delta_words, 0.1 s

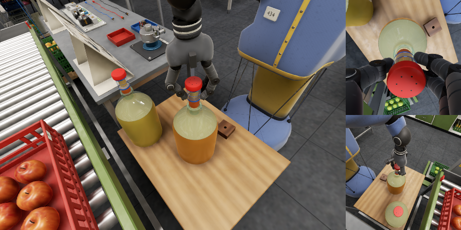R 18 347 355, 3 100 0, 99 -3 13, 31, tips 0 -27 176, 15 27 177, -15 27 178. Camera 708, -10 78 62, 99 12 0

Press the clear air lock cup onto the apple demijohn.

R left 1 down 10 tipaway 0 close 15t500526490i500480494m500478493
